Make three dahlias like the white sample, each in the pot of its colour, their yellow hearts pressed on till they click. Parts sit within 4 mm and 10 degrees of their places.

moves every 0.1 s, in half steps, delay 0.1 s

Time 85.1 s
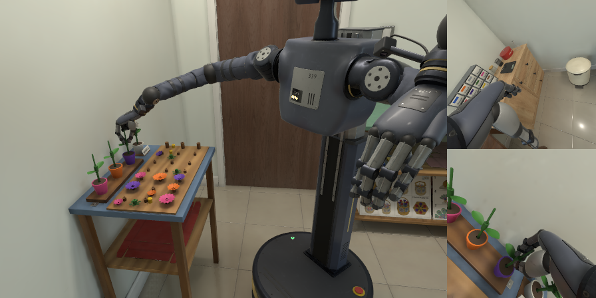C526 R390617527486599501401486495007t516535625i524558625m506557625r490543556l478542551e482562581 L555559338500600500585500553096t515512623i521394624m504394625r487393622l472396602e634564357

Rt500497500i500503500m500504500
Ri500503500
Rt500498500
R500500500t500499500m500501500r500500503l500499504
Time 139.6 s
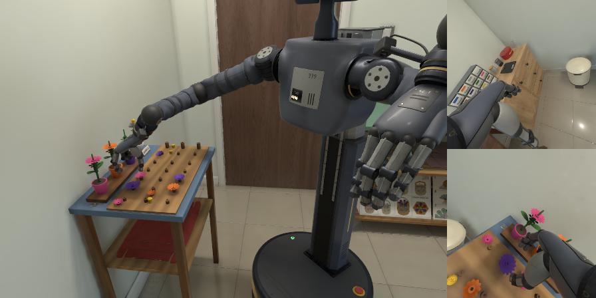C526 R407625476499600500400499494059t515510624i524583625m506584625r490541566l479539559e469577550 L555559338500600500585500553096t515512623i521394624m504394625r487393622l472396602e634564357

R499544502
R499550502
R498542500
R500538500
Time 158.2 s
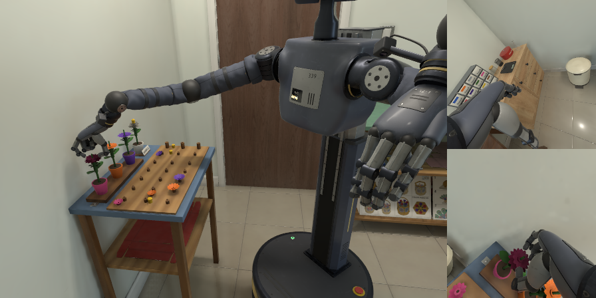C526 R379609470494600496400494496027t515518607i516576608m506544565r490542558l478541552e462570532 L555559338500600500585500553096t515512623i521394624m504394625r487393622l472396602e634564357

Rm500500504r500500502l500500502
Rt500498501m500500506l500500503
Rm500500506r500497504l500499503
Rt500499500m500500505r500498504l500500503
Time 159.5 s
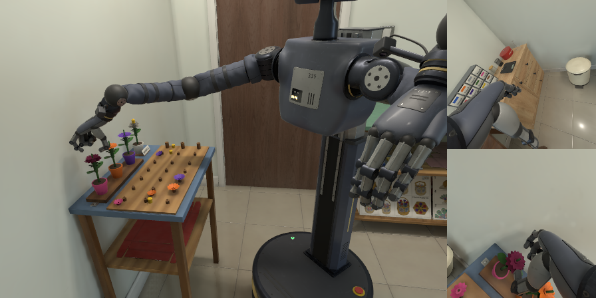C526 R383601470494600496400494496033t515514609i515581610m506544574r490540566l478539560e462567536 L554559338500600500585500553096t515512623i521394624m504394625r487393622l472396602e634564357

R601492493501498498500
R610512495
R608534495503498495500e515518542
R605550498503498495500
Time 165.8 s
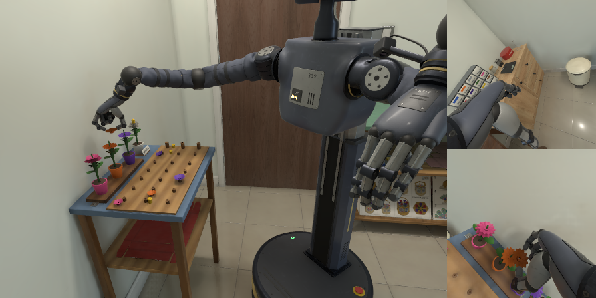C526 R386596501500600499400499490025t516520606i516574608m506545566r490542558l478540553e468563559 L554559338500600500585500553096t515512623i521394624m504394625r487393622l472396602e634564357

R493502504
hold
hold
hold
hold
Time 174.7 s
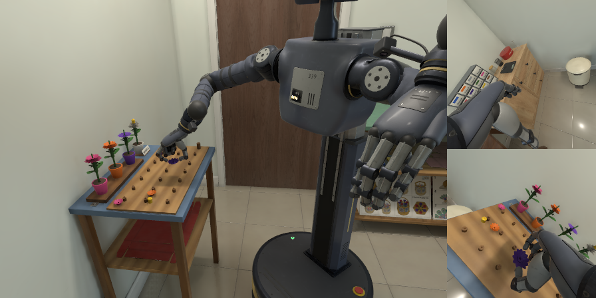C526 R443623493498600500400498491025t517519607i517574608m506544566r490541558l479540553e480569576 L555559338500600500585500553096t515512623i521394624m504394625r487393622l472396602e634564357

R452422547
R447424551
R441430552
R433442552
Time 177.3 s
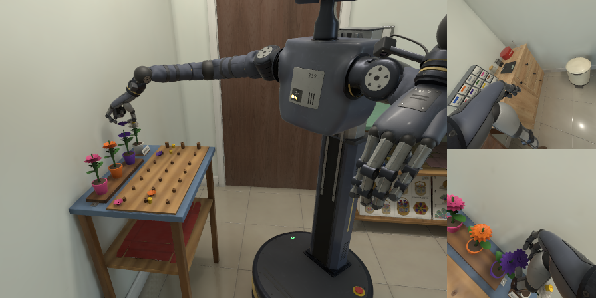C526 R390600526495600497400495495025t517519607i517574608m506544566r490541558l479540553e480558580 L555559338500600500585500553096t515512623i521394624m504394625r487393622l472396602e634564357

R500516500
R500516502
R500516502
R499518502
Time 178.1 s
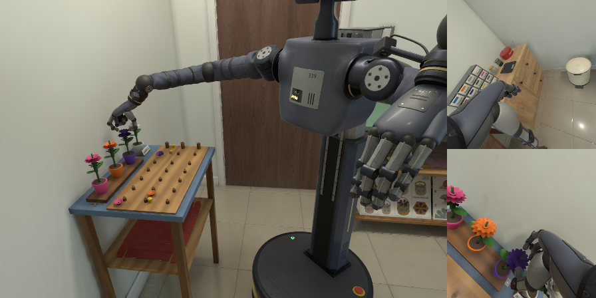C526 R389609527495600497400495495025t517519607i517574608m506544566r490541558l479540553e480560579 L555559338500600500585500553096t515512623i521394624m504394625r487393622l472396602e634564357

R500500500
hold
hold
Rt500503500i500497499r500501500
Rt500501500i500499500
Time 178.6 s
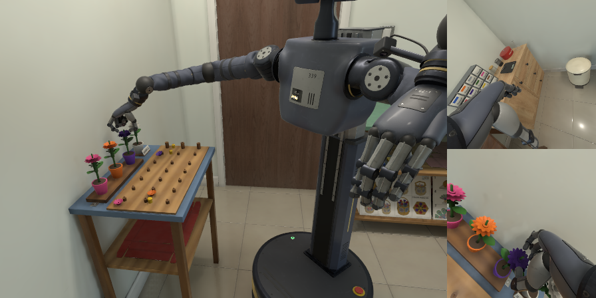C526 R389609527495600497400495495025t517519607i517574608m506544566r490541558l479540553e480560579 L555559338500600500585500553096t515512623i521394624m504394625r487393622l472396602e634564357

Rt500499500i500501500r500499500
Rt499498500i500502500r500499500
Rt499496502i500504500
Ri499504502m500499503r500500502l500500502
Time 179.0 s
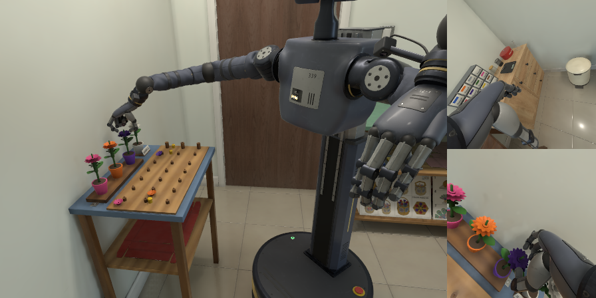C526 R389609527495600497400495495028t516517607i517577608m506544566r491541558l479540552e480560579 L555559338500600500585500553096t515512623i521394624m504394625r487393622l472396602e634564357

Ri499503501m500499505r500500504l500500503
Rt500499500m500500506r500499504l500499503
Rm500500505r500499503
Rl500500502
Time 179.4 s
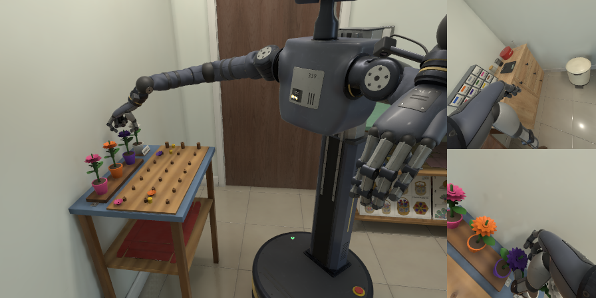C526 R389609527495600497400495495032t516515608i516579609m506544573r491540563l478540556e480560579 L555559338500600500585500553096t515512623i521394624m504394625r487393622l472396602e634564357

Rr500500502l500500502
hold
Rr499500502l500500502
R500496500r499501502l501499502
R502474500l501500501
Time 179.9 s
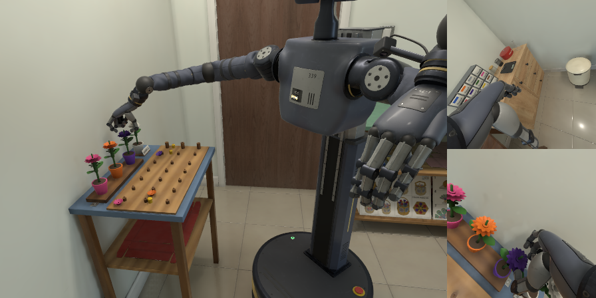C526 R389609527495600497400495495032t516515608i516579609m506543574r490540566l478539559e480560579 L555559338500600500585500553096t515512623i521394624m504394625r487393622l472396602e634564357

R504454493500502500500t500503498i500496498l500500501
R521462468500504500500t500502500i500497500r500500499l500500499
R538482439500506500500t500502499i500498499r500500499l500499500
R550502419500508498500t500503499i500498499l501500500
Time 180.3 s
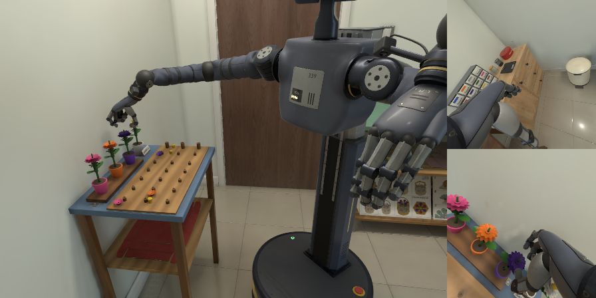C526 R394602520495600497400495498028t516517608i516577608m506543574r490540566l479539559e479560578 L555558338500600500585500553096t515512623i521394624m504394625r487393622l472396602e634564357

R555514408501510498500t500501499i500499499l500500501e477520465
R560522402501512498500e472524456
R558522403501512498500
R549526401501512498500r500500501
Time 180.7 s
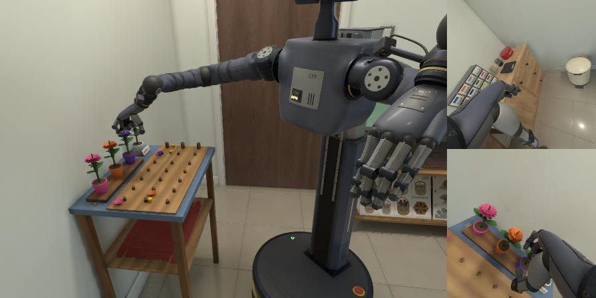C526 R406605500496600498400496506026t516518607i516575607m506543574r490540566l478539560e474565570 L555559338500600500585500553096t515512623i521394624m504394625r487393622l472396602e634564357

R536534398501512498500
R515544397501512498500
R497552398502512500500
R481558402502512500500
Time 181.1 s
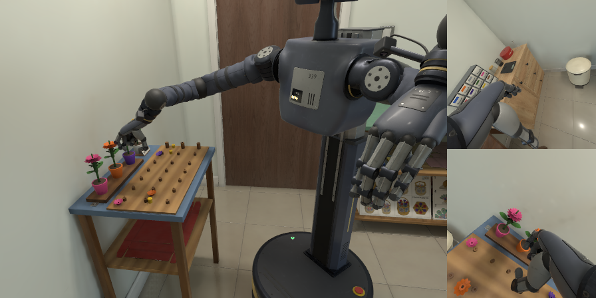C526 R410614478497600500401497515027t516518607i516575607m506543574r490540566l478539560e468575549 L555559338500600500585500553096t515512623i521394624m504394625r487393622l472396602e634564357

R470560408500512500500e486526390
R464558414500512500500e493518390
R466554422500512500500e497512393
R474544439500510500500
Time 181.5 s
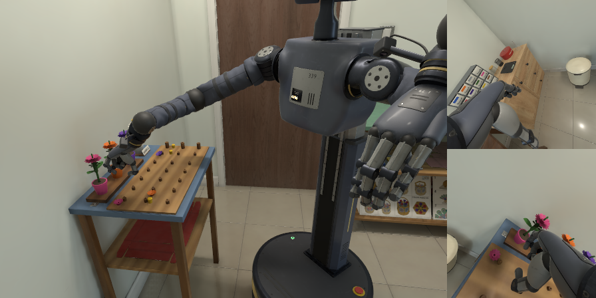C526 R403627459498600500403498524027t516518607i516575607m506543574r490540566l478539560e466579526 L555559338500600500585500553096t515512623i521394624m504394625r487393622l472396602e634564357

R481530457500506500500
R489514480
hold
R499500502
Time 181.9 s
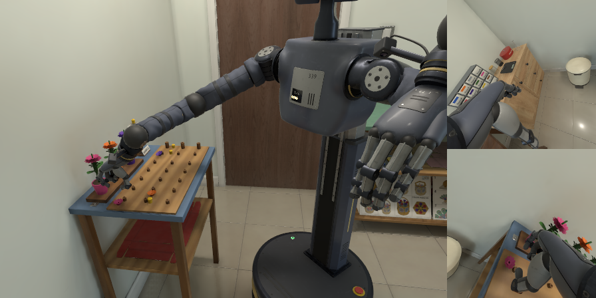C526 R401631454498600501404498527027t516518607i516575607m506543574r490540566l478539560e467580517 L555559338500600500585500553096t515512623i521394624m504394625r487393622l472396602e634564357

hold
hold
hold
R500522500
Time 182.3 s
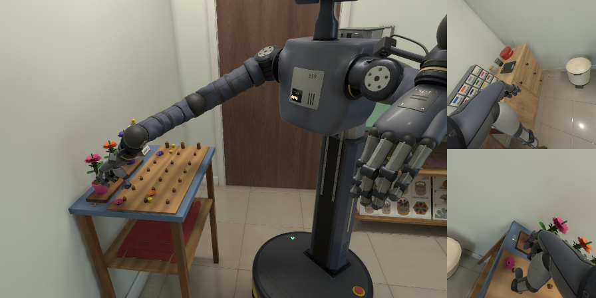C526 R401631454498600501404498527027t516518607i516575607m506543574r490540566l478539560e467580517 L555559338500600500585500553096t515512623i521394624m504394625r487393622l472396602e634564357

R498544500
R499550502
R498542500
R500538500
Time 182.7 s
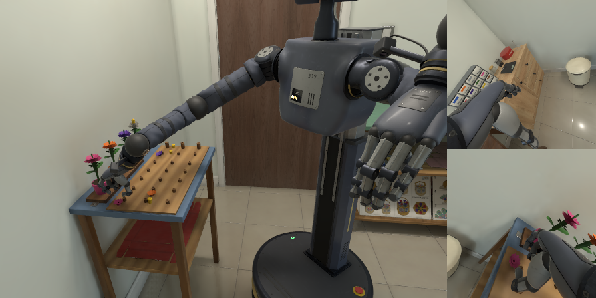C526 R400640454498600501404498527027t516518607i516575607m506543574r490540566l478539560e468583515 L554559338500600500585500553096t515512623i521394624m504394625r487393622l472396602e634564357

R500532500
R500518500
R500506500
hold
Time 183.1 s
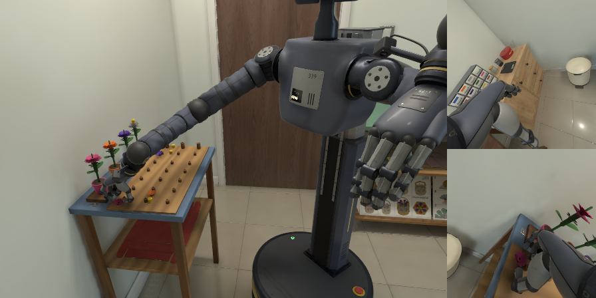C526 R400645454498600501404498527027t516518607i516575607m506543574r490540566l478539560e470585514 L555559338500600500585500553096t515512623i521394624m504394625r487393622l472396602e634564357

Rt501505499i500496500
Rt502512500i501489501
Rt500502500i500498500r500500499l501500499
Rt500499500i500498500l501500500
Rt499495500i500498499
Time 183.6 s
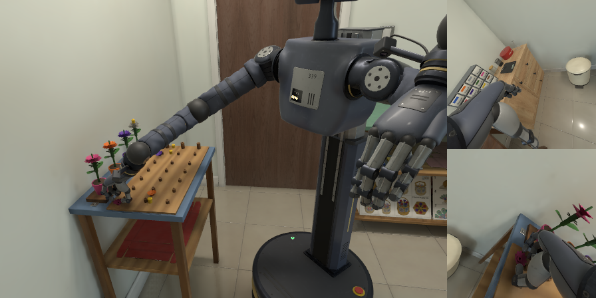C526 R400645454498600501404498527018t516524607i517570608m506543574r490540566l479539560e470585514 L555559338500600500585500553096t515512623i521394624m504394625r487393622l472396602e634564357

Rt500500499i501494498m500500498r500500498l500500498
Rt501503500i501497500m500500501r500500501l500500499
Rt501505500i500498501m500500501r500500501l500500501
Rt500501500i500499500l500500501
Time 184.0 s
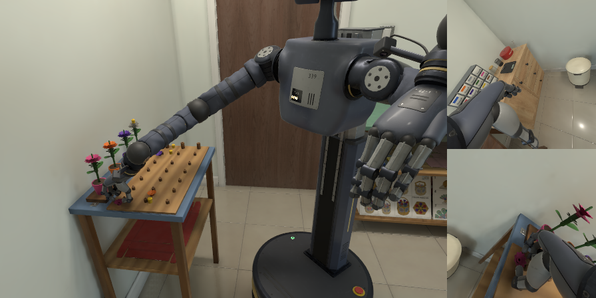C526 R400645454498600501404498527017t517523607i518567607m506543574r490540566l479539559e469585514 L555559338500600500585500553096t515512623i521394624m504394625r487393622l472396602e634564357

Rt500502499i500496498m500500498r500500498l500500499
Rm500500497r500500497l501500497
Rt500504499i501495498m500500497r500500497
Rm500500497r500500497l501501497
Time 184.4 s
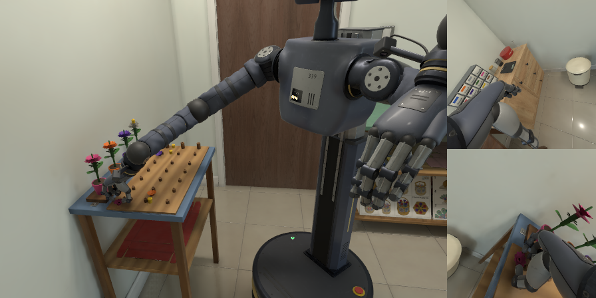C526 R400645454498600501404498527017t517523607i517567608m506543572r490540564l479539557e469585514 L555559338500600500585500553096t515512623i521394624m504394625r487393622l472396602e634564357

Rm500500497r500500497
Rm500500497r500500497l500500498
Rm500500497r500500497l500500498
R500492500
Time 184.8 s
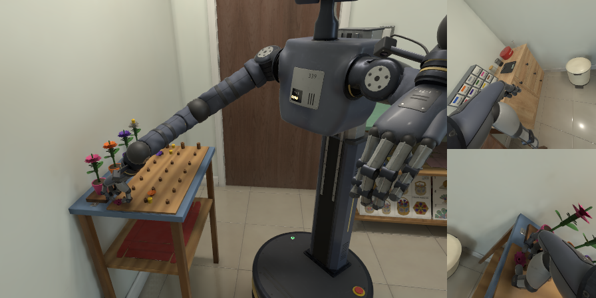C526 R400645454498600500404498527017t517523607i517567608m506543568r490540560l479540554e469585514 L555559338500600500585500553096t515512623i521394624m504394625r487393622l472396602e634564357

R500480500m500501498r500501498l500501498
R498464500
R499450502
R499436502m500500499r500502499l500501500e485472514
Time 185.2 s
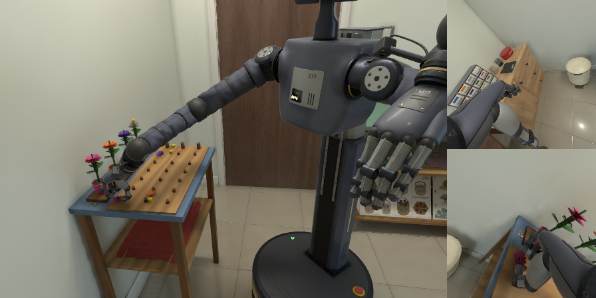C526 R400639454498600501404498527017t517524608i517567608m506544566r490541558l478541552e468583516 L555559338500600500585500553096t515512623i521394624m504394625r487393622l472396602e634564357

R497428503500498500500
R497412503500496500500
R495400505502494500500
R493388506500494500500
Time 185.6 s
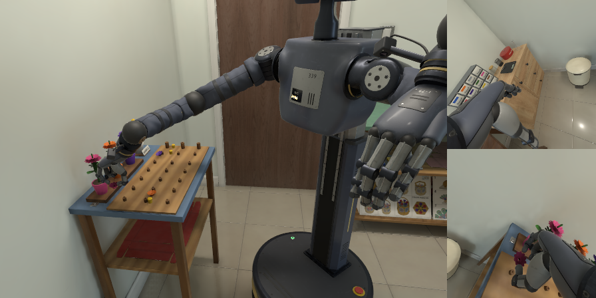C526 R399622454498600500403498525017t517524608i517567608m506544565r490542557l478541552e465575519 L555559338500600500585500553096t515512623i521394624m504394625r487393622l472396602e634564357

R490390511500496498500
R473402525500496498500e484450517
R456422544502494500500
R436454564502494500500
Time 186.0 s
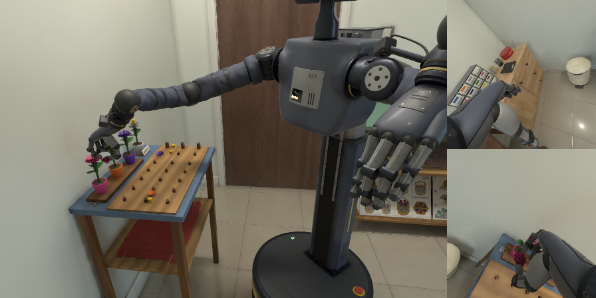C526 R395600458498600500402498521017t517524608i517567608m506544565r490542557l478541552e461566523 L555559338500600500585500553096t515512623i521394624m504394625r487393622l472396602e634564357

R430484572500494500500
R438508563
R456516544498498500500
R478512520
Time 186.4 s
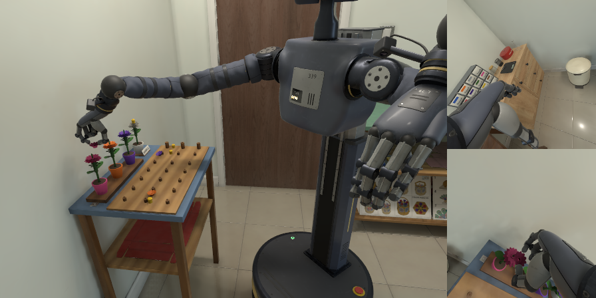C526 R382597472499600501402499518017t517524608i517567608m506544565r490542557l478542552e461563527 L554558338500600500585500553096t515512623i521394624m504394625r487393622l472396602e634564357

R493504506
hold
hold
hold
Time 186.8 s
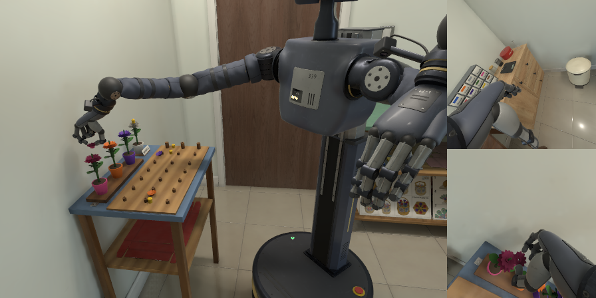C526 R380598473498600500402498517017t517524608i517567608m506544565r490542557l478542552e461564527 L555559338500600500585500553096t515512623i521394624m504394625r487393622l472396602e634564357

Rt499503497
R500500502
hold
hold
hold
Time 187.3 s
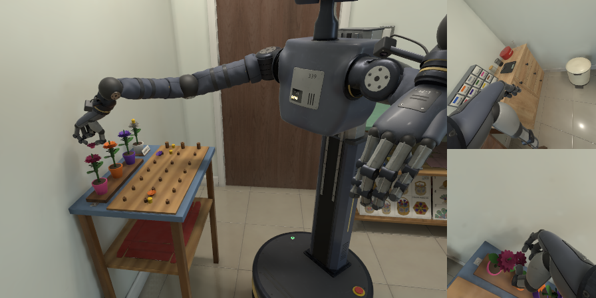C526 R380598474498600500402498517017t517524607i517568608m506544565r490542557l478542552e461564527 L555559338500600500585500553096t515512623i521394624m504394625r487393622l472396602e634564357

R496504493498498500500
R494508485496496499500
R495514487
R496514493
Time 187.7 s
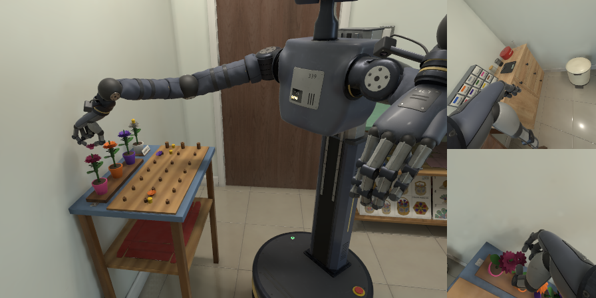C526 R379600472499600498401499516017t517524607i517568608m506544565r490542557l478542552e461564526 L555559338500600500585500553096t515512623i521394624m504394625r487393622l472396602e634564357

R499516496
R500516500
R500516500
R500516500
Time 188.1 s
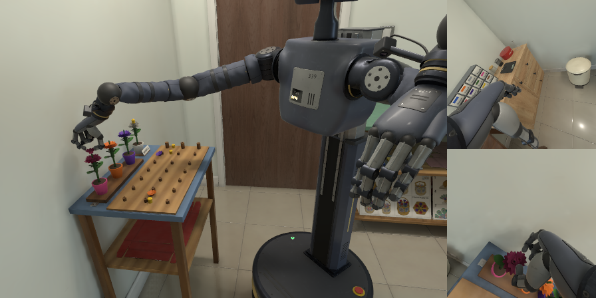C526 R379603471499600498401499516017t517524607i517568608m506544565r490542557l478542552e461566525 L555559338500600500585500553096t515512623i521394624m504394625r487393622l472396602e634564357

R502516500t498502499
R502516500
R500510500
hold
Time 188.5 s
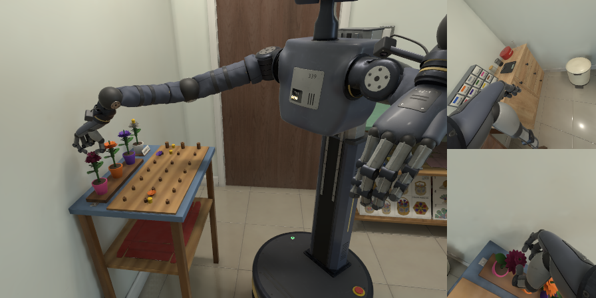C526 R379607471499600498401499516017t516524607i517568608m506544565r490542557l478542552e461567525 L555559338500600500585500553096t515512623i521394624m504394625r487393622l472396602e634564357

hold
hold
Rt500501499i500497499
Rt501500500i500499500
Rt500498500i500502500
